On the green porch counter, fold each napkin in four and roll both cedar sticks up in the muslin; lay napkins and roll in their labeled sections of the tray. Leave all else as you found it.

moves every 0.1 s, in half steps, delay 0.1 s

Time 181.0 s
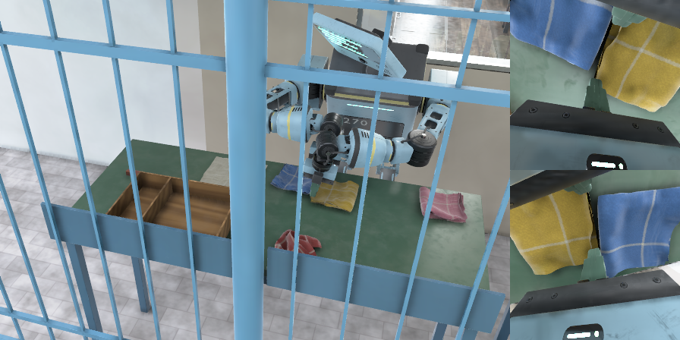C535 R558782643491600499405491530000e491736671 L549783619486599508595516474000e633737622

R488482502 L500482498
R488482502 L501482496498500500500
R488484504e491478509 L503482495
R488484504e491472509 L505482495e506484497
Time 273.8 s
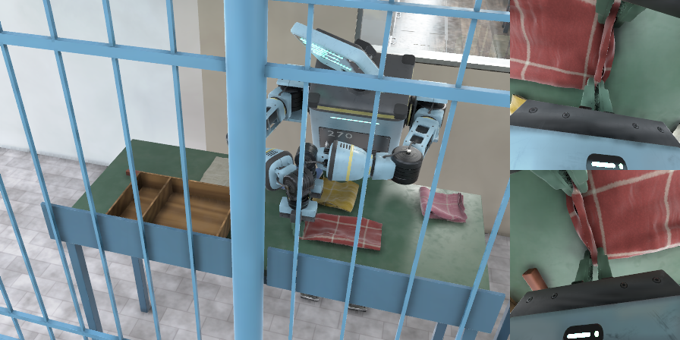C535 R535790575505600504596496473010e487743635 L541789598502599486404506527004e616737597

R500504500502500500495 L502504498
hold
hold
R500506500
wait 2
R506492499 L506492497502500502500
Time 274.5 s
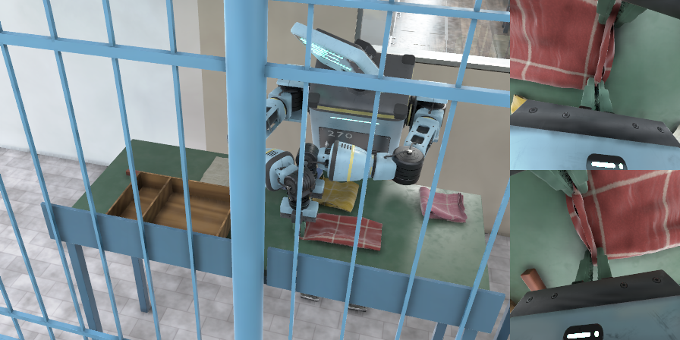C535 R535790575505600504596496473010e488743635 L542789598502599486404506527004e617737597

R512480496 L514478496503500504500
R519468493 L517466495501500504500
R521462495498500498500 L521462495501500504500
R525460494 L525462492501500506500
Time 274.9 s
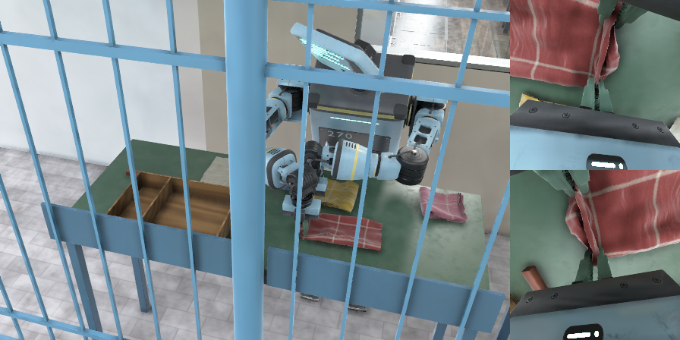C535 R538786574505600505596496473010e490741633 L544785597500599487404503527004e620736595

R529460491500500498500 L529462491501500506500
R531464489500500498500 L531466491503500506500
R531468491500500498500 L529468491
R527474492500500498500 L527474492501500504500
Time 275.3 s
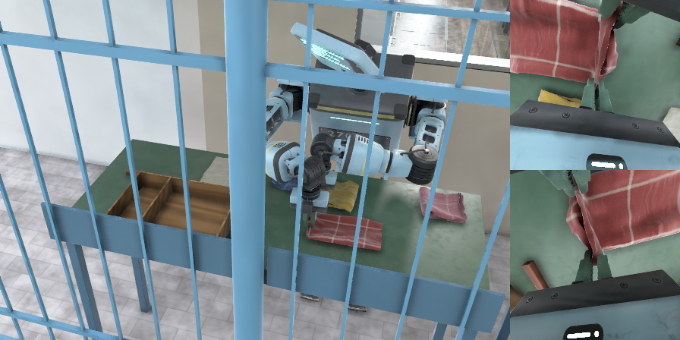C535 R544777572507600504596494473010e494737631 L550777595495599488404499527004e628733592

R525480494500500498500 L523480492501500504500
R515490496500500498500 L515490496
hold
hold
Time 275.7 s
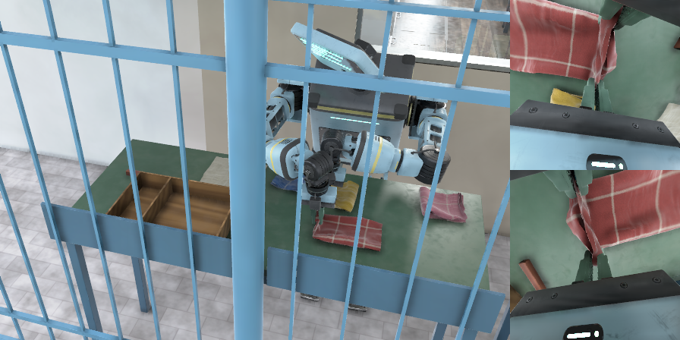C535 R549773571508600504596493473010e498735629 L555773594493599489404496527004e634732590

R498500500
hold
R504496499 L506498499
R514490496 L514492496500500502500
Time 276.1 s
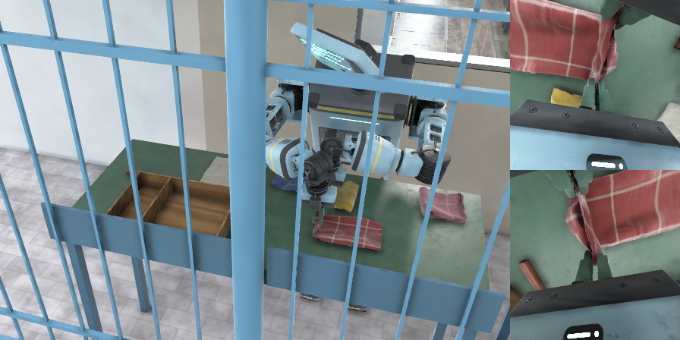C535 R549773571508600504596493473010e498735629 L555773594493599489404497527004e634732590

R523486492 L523486492501500504500e529490493
R527486492500500498500 L527486492501500504500
R529488491 L529488491501500504500
R529490491 L529490493503500504500
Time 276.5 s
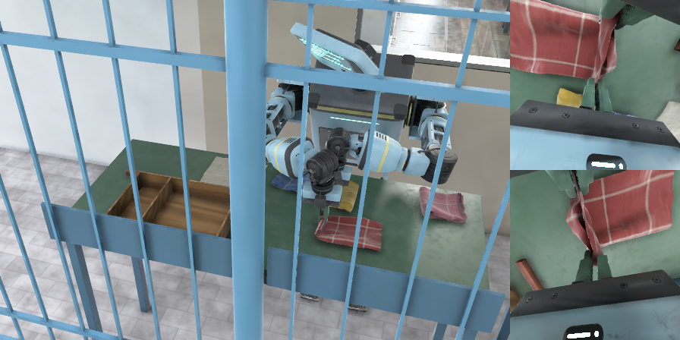C535 R553770570509600504596493473010e502734627 L559770593491599489404494527004e639730589

R533492491498500498500 L533492493503500504500
R537492490e529488489 L537492490501500504500
R539494490500500498500e531488491 L539496488501500506500
R541498488500500498500 L541500488
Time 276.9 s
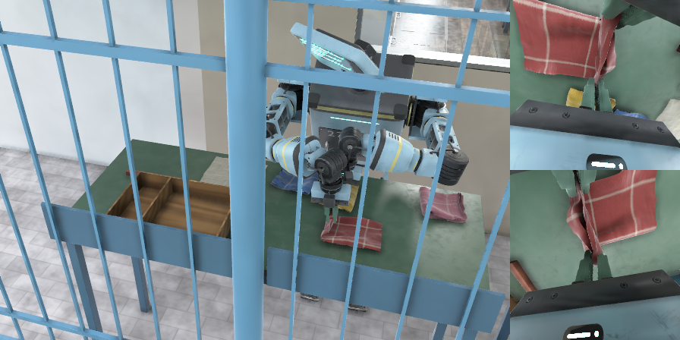C535 R560769568510599503596491473010e507732625 L566768591488599490404491527004e647731588

R543506487500500498500 L543506487503500504500
R543508487 L543508487503500506500
R543512487500500498500 L543512489501500506500
R541516488497500496500 L541516490501500506500
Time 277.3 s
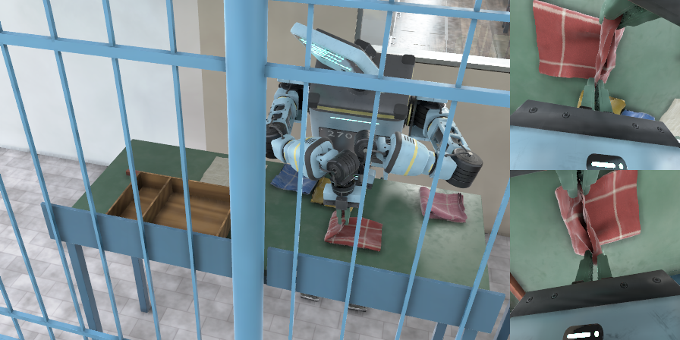C535 R569769566511599503596490473010e516731623 L575769588484598492405487527004e658733588

R539520490 L539520490503500506500
R537524490 L537524490503500506500
R533526491500500498500 L533528491501500504500
R531528491 L529528491e538510508
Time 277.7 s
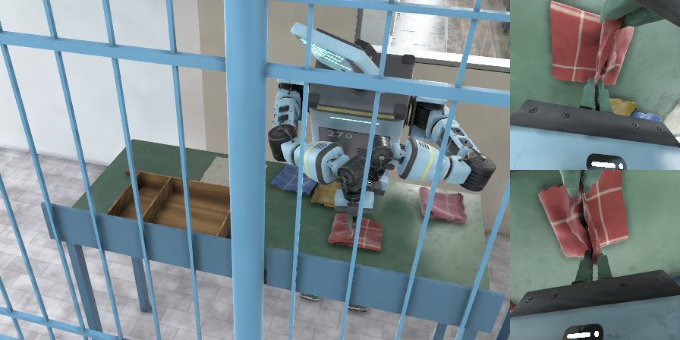C535 R578773563513599502596488473010e524733622 L584773586480598493405482526004e670738590

R525528492 L527528492
R523528492 L523528494
R521528493 L521530495
R519526495 L519528495
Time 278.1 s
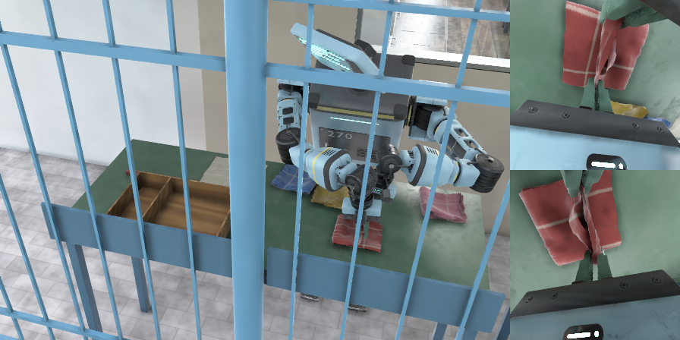C535 R584779562514599502596487473010e530735622 L590779584479597493405482526004e677740592

R517526495498500498500 L517526495
R517526495 L515526496
R514520496500500498500 L512520498
L506510499
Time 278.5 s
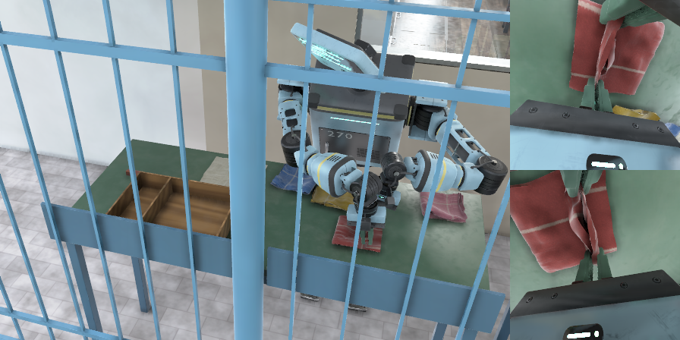C535 R588785561514599501595487473010e534738622 L593785583479598493405482526004e681744593

R500502500
hold
hold
R500496500500500500511 L502494500500500500514
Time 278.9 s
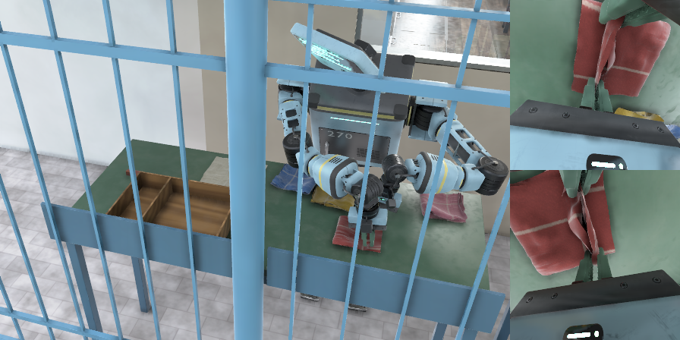C535 R589786560515599501595486473010e535739622 L594787583479597493405482526004e682744594

R502490500500500498518 L504490499499500496521
R502486500 L506486497498500490500
R500486500 L504484497498500486503
R500484498e500484500 L504482499496500488500
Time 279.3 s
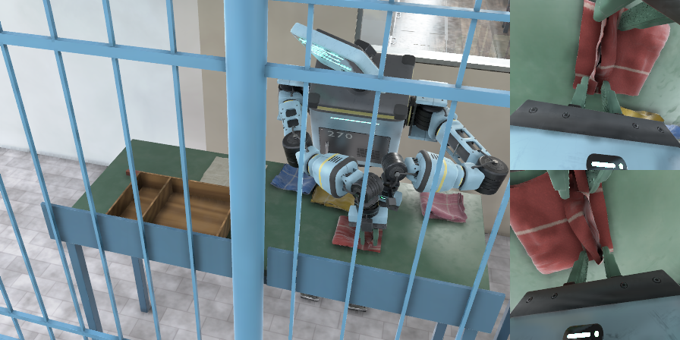C535 R589785560516599501595485473028e535738622 L595785583482598492405485526025e680743593

R500482498498498498504 L502482500496500488500
R500482500 L500482500496500490500
R498484500500500500500 L498482500499500492504
R498486500 L498484502499500492500
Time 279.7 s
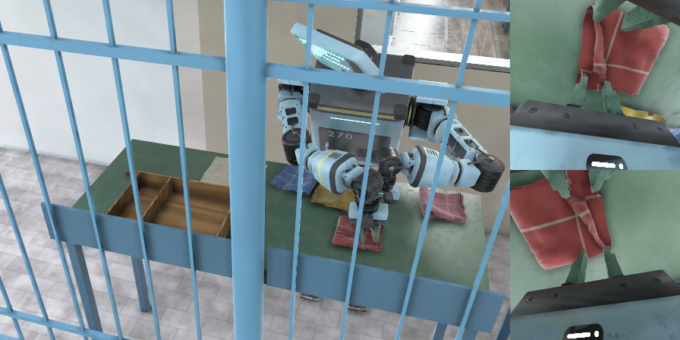C535 R589781560516599500595484474032e534736622 L595781583491599490404494527028e676739591

R500488500 L498488502499500494500
L498494500499500496500
R500498500
hold
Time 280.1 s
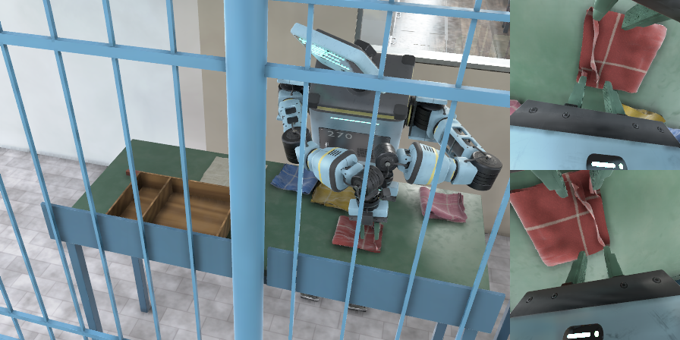C535 R588779560516599501595485474032e534734621 L595778583495599489404498527032e673737591

hold
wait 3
R494500501500500498494 L490500502498500498493
R488502500499500496487 L480502503497500494486
R484502501 L476502502498500490500
